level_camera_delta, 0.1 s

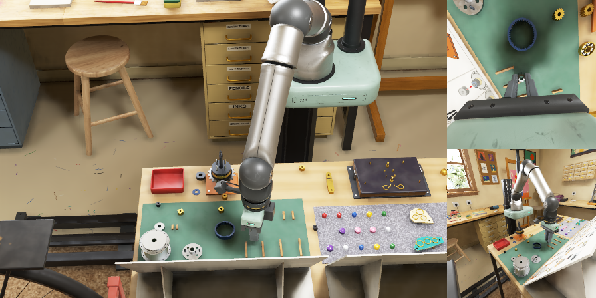R 44 1235 923, 0 100 0, 24 0 97, 16. Base. Camera 1266, -2 71 70, 100 3 0

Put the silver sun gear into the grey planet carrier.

R500462502500500500494
